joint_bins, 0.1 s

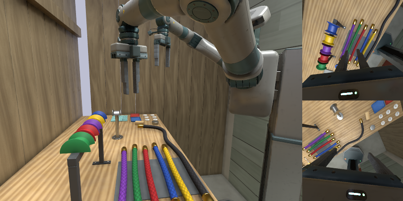R joints 125 3 -89 79 -56 98 -101, 513 95 1268, 0 0 -100, 0 -100 0, 128. L joints -5 109 20 113 115 -95 10, 426 504 1143, 0 -3 -100, -31 -95 3, 33. Torso joints 698. Camera 48 961 1200, 53 -83 -16, -84 -53 1

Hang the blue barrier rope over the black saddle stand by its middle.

128 128 128 128 128 128 128 255 131 119 124 141 123 127 126 66 128
